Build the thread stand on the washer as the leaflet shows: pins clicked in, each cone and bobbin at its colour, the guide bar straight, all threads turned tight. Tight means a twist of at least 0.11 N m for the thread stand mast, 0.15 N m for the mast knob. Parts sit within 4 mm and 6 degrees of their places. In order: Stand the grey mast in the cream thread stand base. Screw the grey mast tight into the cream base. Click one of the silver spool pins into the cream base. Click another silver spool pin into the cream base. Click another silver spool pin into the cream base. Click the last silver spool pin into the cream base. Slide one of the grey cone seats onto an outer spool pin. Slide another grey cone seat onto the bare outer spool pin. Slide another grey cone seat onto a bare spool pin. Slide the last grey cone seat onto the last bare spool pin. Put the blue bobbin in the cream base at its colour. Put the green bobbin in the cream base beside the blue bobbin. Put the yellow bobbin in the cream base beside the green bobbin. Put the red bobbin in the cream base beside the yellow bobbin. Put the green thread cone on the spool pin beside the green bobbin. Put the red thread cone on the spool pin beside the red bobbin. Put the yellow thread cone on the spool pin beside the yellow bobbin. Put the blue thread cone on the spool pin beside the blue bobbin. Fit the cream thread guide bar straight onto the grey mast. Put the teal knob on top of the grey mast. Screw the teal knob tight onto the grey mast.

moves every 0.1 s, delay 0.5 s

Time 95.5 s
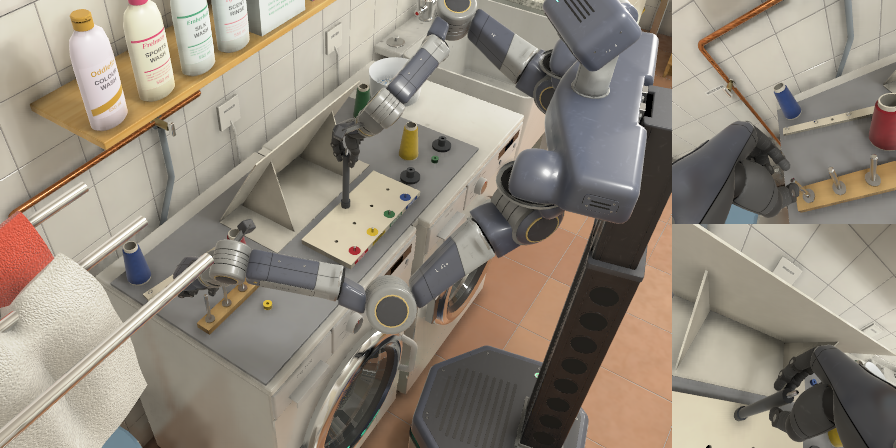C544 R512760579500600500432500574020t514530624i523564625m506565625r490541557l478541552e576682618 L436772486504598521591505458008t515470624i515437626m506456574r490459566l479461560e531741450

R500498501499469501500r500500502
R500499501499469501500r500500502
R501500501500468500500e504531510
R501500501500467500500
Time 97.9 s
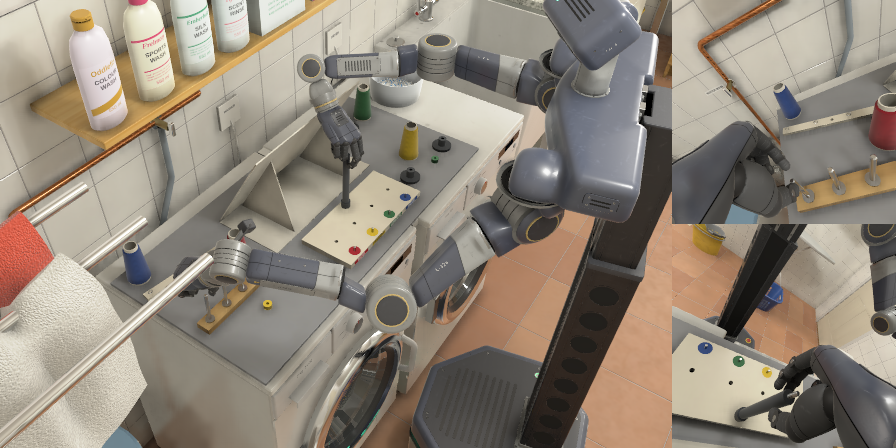C544 R512760580500600500565500424022t515529624i523565625m506566625r490540566l478539560e566707609 L436773486504598521591505458008t515470624i515437626m506456574r490459566l479461560e531741450

R501499500t500504500i500496500m500495500
Rt500499500m500499500
Rt500501499i500501500
Rt500506498i500499499m500497498l501500499
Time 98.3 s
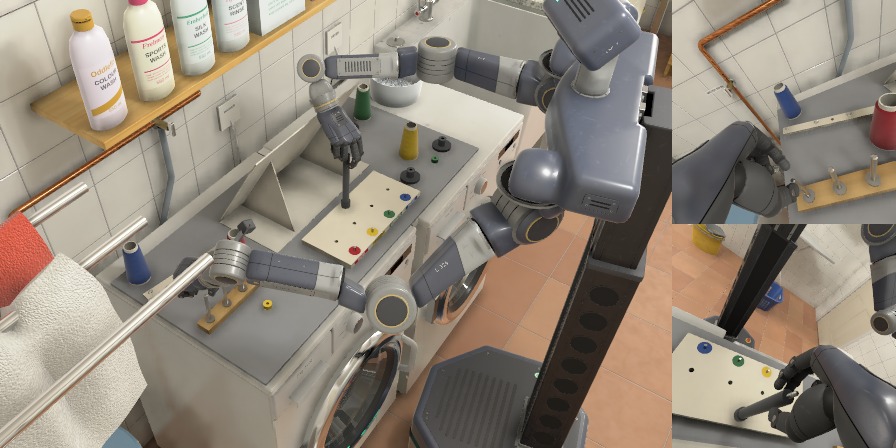C544 R512760579500600500565500424020t515530624i523564625m506565625r490540566l478539560e566709609 L436773486504598521591505458008t515470624i515437626m506456574r490459566l479461560e531741450

Rt501511497i499497499m500495498r500500497l501500497
R502500500500504500500t501512497i499495499m500494498
R502500500500524500500r500500497l501500497
R503500500500546501500r500500497l501500498
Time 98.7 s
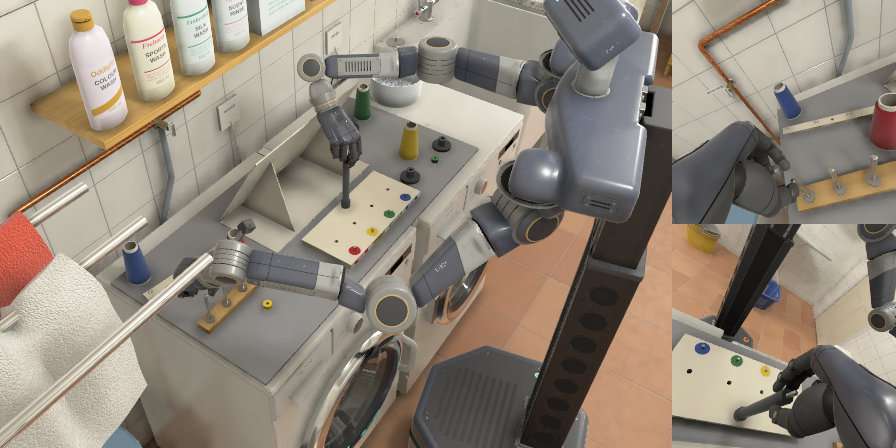C544 R512760579500600500563500422014t515532625i524561625m506561626r490540566l478539560e566709610 L436773486504598521591505458008t515470624i515437626m506456574r490459566l479461560e531741450

R503500501500555501500t500512496i499495498l500500498
R503500501499556500500t501511497i499496499r500500497l500500498
R502500500499554500500t502512496m499494497l500500498
R502499499499551501500r500501497l500501498
R502499499499546501500i499495498l500501498e528493519
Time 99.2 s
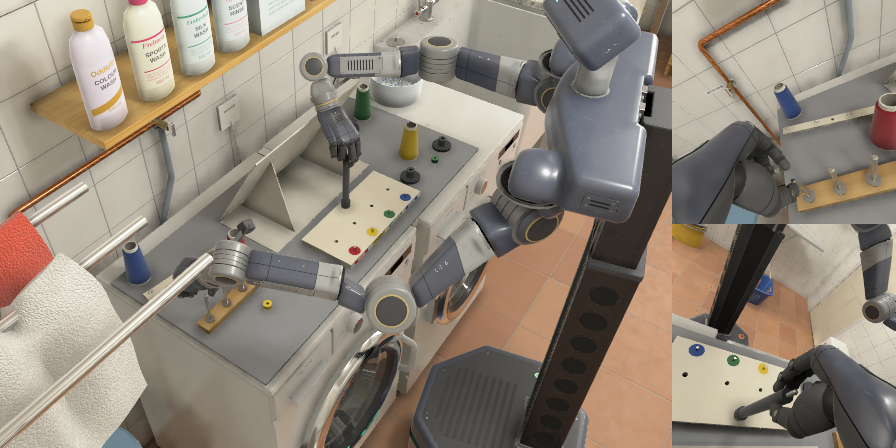C544 R511760579500600501550500413011t516534624i523561625m507559625r490540563l479539557e569710614 L436773486504598521591505458008t515470624i515437626m506456574r490459566l479461560e531741450

R502499499499541500500l500501498
R501499499500539500500r500501499
R501500498500539500500e503489503
R502500498499539500500e497513497
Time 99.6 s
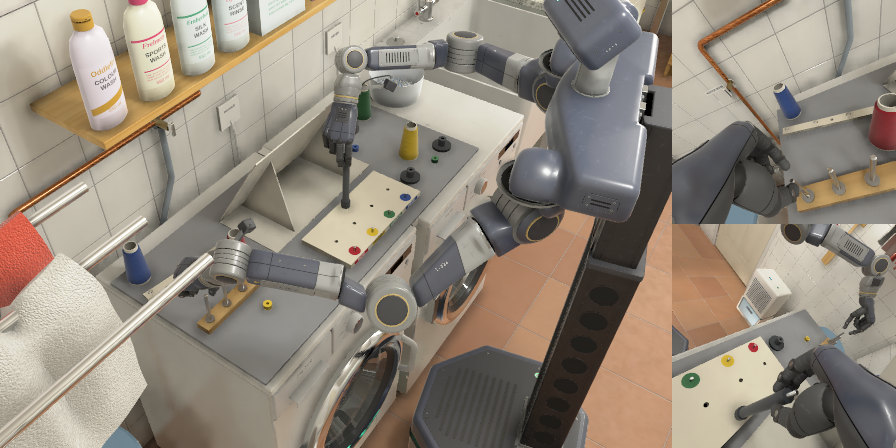C544 R512760580500600501469501405011t514535624i523560625m506560625r490540560l479539554e588716633 L436773486504598521591505458008t515470624i515437626m506456574r490459566l479461560e531741450

R501499499499539500500r499501499l500501499e490533490
R501499499500545500500e479539480
R501500499500551500500
R500500499500555500500
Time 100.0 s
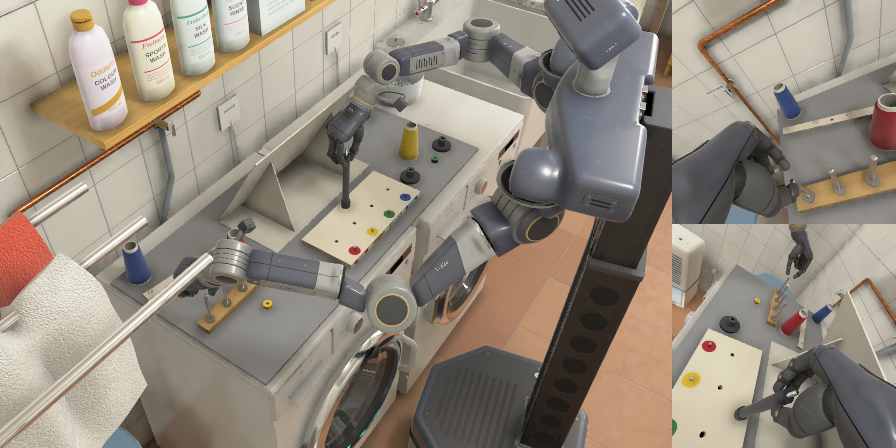C544 R512760579500600501418500443010t514535624i523560625m506560625r490541557l478541552e597711639 L436772486504598521591505458008t515470624i515437626m506456574r490459566l479461560e531741450

R500499499501557499500
R500499499500558499500t504512497r500501499e456497457
R500500499500558499500e460480460
R500500500501557499500e464462462
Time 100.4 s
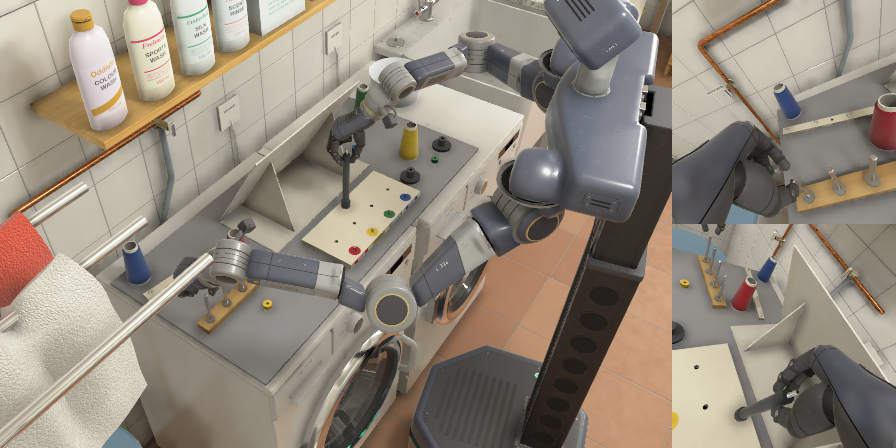C544 R512760579500600500400500502010t514535624i523560625m506560625r490542556l478542551e593721635 L436772486504598521591505458008t515470624i515437626m506456574r490459566l479461560e531741450

R501500500501557499500e469452461
R501499500500541499500e481463472
R501498500500517499500
hold
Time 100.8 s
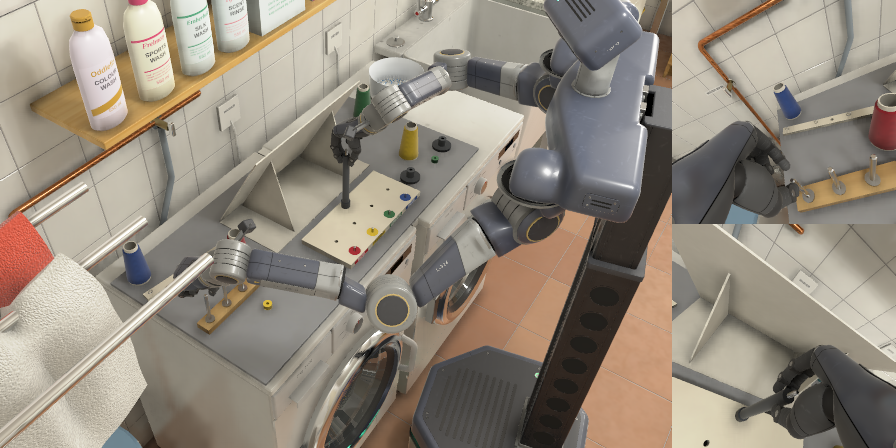C544 R512760579499600499436500577010t514534624i523560625m506560625r490542556l478542551e576723620 L436773486504598521591505458008t515470624i515437626m506456574r490459566l479461560e531741450

hold
R502499500500500500500
hold
hold
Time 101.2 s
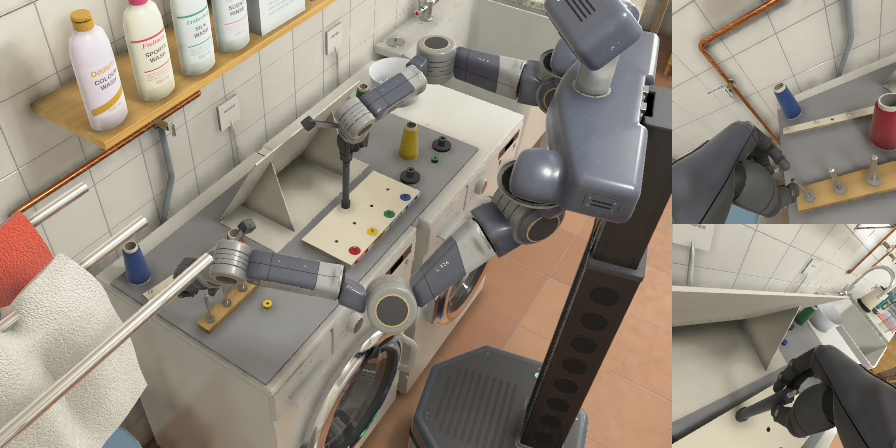C544 R512760579499600501507500600010t514535624i523560625m506560625r490543555l478542550e565706606 L436773486504598521591505458008t515470624i515437626m506456574r490459566l479461560e531741450

hold
hold
R501499501499499499500t502506498i500497499m500496499
R501499500499498499500t500501500i500500501m500499500e500494499 Le498499502
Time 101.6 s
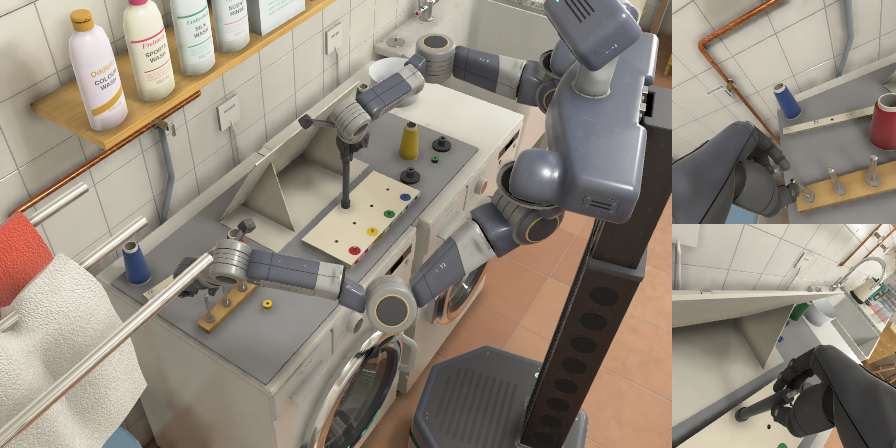C544 R512760579499600501510499600010t514535624i523560625m506560625r490543555l478542550e564705606 L436772486504598521591505458008t515470624i515437626m506456574r490459566l479461560e531741450

R501499500t500499500i500502500m500502500
R501499500500496499500t500497500i500503500m500503500
R501499500499477499500t500496500i500504500m500504500e507478511
R502500501499457498500i500503500e518470527
R504500501500449498500i500499500m500501499
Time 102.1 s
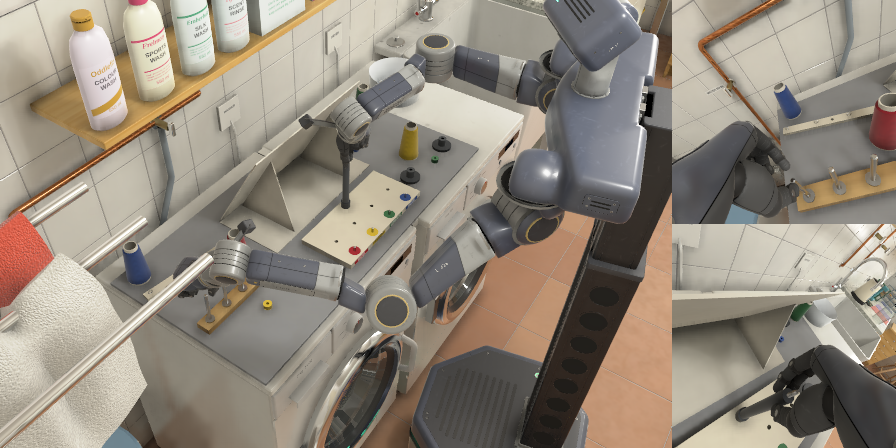C544 R512760579499600500509500600011t514534624i523561625m506560625r490543555l478542550e564705606 L436773486504598521591505458008t515470624i515437626m506456574r490459566l479461560e531741450

R504500501499448500500t501498500i500499500r500499502l500499501
R503499501499447500500r500498506l501498505
R502499501499447500500i500501500r500499504l500499504e537501537
R502499501499450501500r500498504l500500504
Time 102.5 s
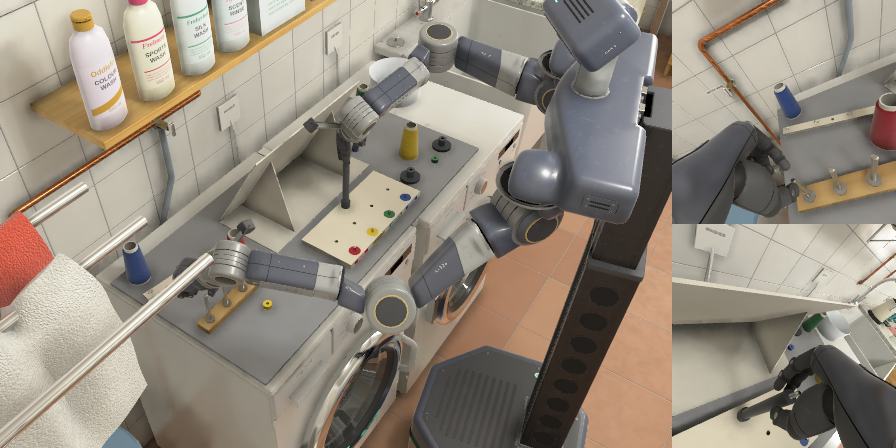C544 R511760578499600500483500599019t514531624i523565625m506565626r490543555l478542550e566700608 L435773486504598521591505458008t515470624i515437626m506456574r490459566l479461560e531741450

R502499501499452501500r500499505l501499504e535507527
R502499500499456500500l501499504
R500499501499462500500r500501503
R500499502498465501500e515515510
